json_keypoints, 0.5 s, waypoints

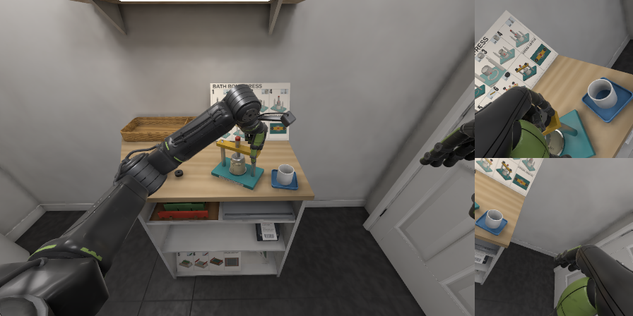R 391 -234 302, 0 0 -100, 100 0 0, 96, tips 15 -12 123, 21 106 124, 4 106 125, -13 107 122, -28 104 102. L 573 105 164, 0 0 -100, -100 9 0, 42, tips 15 -7 124, 15 -85 125, 6 -43 75, -10 -40 66, -21 -39 60. Camera 106 24 493, 76 25 -60, 30 -95 0
{"right": {"points": [391.1, -234.6, 422.4, 333.0, -234.1, 302.4, 449.0, -234.0, 302.4], "thumb": [15.0, -12.0, 123.1], "index": [21.1, 105.6, 124.2], "middle": [4.0, 106.2, 125.3], "ring": [-12.5, 106.7, 121.6], "little": [-28.1, 104.4, 102.2]}, "left": {"points": [573.3, 104.6, 284.2, 542.5, 107.4, 164.2, 603.9, 102.0, 164.2], "thumb": [14.8, -7.2, 124.3], "index": [15.3, -84.6, 125.3], "middle": [6.5, -43.1, 74.7], "ring": [-9.7, -40.0, 66.2], "little": [-21.4, -38.8, 59.5]}}

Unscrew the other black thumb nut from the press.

{"right": {"points": [390.4, -232.7, 422.9, 332.4, -232.3, 302.9, 448.4, -232.2, 302.9]}, "left": {"points": [614.2, 123.7, 282.7, 583.3, 126.2, 162.7, 645.5, 120.8, 162.8], "thumb": [14.9, -7.1, 124.3], "index": [14.3, -86.6, 125.2], "middle": [6.4, -43.1, 74.8], "ring": [-9.7, -40.0, 66.3], "little": [-21.3, -38.8, 59.6]}}
